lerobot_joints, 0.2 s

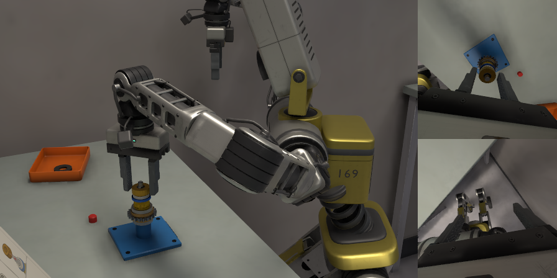R joints 1 136 47 109 -29 105 -132, 250 -220 230, 0 0 -100, 0 -100 0, 110. L joints 146 56 -120 106 123 -101 119, 369 275 123, 0 0 -100, 96 -26 0, 46. Torso joints 221. Base. Camera 159 1212 607, 7 -92 -38, -100 -8 -1
{"right_j1.pos": 0.9, "right_j2.pos": 136.1, "right_j3.pos": 46.6, "right_j4.pos": 109.0, "right_j5.pos": -28.7, "right_j6.pos": 104.6, "right_j7.pos": -131.7, "right_grip.pos": 100, "left_j1.pos": 146.3, "left_j2.pos": 56.4, "left_j3.pos": -120.0, "left_j4.pos": 106.0, "left_j5.pos": 122.8, "left_j6.pos": -100.6, "left_j7.pos": 119.3, "left_grip.pos": 42, "t1.pos": 220.8, "forward.pos": 0.0, "left.pos": 0.0, "turn_left.pos": 0.0}

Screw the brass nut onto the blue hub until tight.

{"right_j1.pos": 0.9, "right_j2.pos": 136.1, "right_j3.pos": 46.6, "right_j4.pos": 109.0, "right_j5.pos": -28.7, "right_j6.pos": 104.5, "right_j7.pos": -131.7, "right_grip.pos": 100, "left_j1.pos": 149.8, "left_j2.pos": 55.1, "left_j3.pos": -124.7, "left_j4.pos": 106.0, "left_j5.pos": 124.3, "left_j6.pos": -98.6, "left_j7.pos": 146.2, "left_grip.pos": 42, "t1.pos": 221.0, "forward.pos": 0.0, "left.pos": 0.0, "turn_left.pos": 0.0}
